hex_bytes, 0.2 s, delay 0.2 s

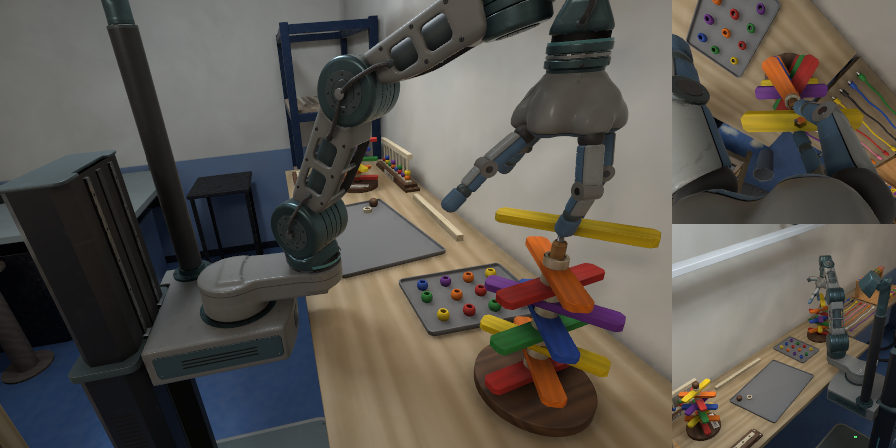R 255 190 418, 0 100 0, 4 0 -100, 140, tips 0 -126 136, 32 0 165, 0 33 164, -126 0 136. Base. Camera 498, -3 42 91, 100 8 0

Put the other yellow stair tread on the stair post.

7F77F987D800800800255800800800800800800800800800800800800800800800
